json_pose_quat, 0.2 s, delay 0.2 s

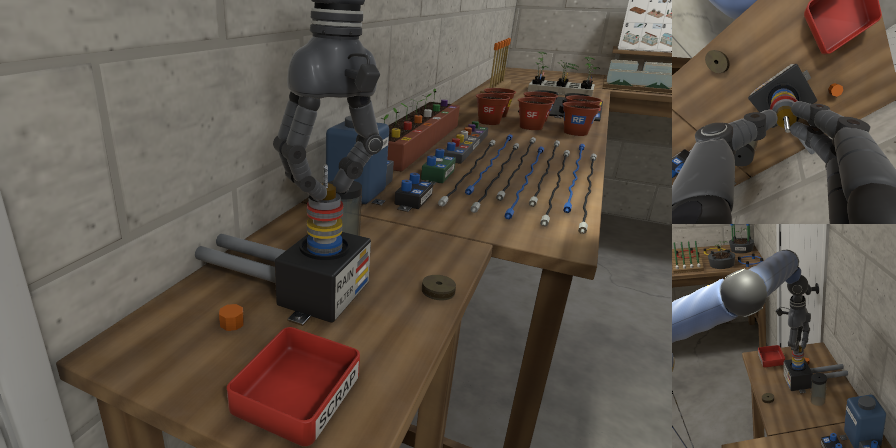R 697 49 173, 2 4 -100, 36 93 5, 17, tips 0 -20 175, 15 19 177, -15 19 177. Camera 272 492 398, 61 -67 -42, -73 -68 2
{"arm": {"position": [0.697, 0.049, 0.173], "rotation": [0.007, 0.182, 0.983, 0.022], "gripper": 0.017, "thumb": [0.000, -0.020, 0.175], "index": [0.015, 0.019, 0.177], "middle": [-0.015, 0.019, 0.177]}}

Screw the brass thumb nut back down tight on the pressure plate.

{"arm": {"position": [0.695, 0.050, 0.173], "rotation": [0.014, 0.530, 0.848, 0.021], "gripper": 0.003, "thumb": [0.000, -0.015, 0.173], "index": [0.015, 0.014, 0.175], "middle": [-0.015, 0.015, 0.176]}}
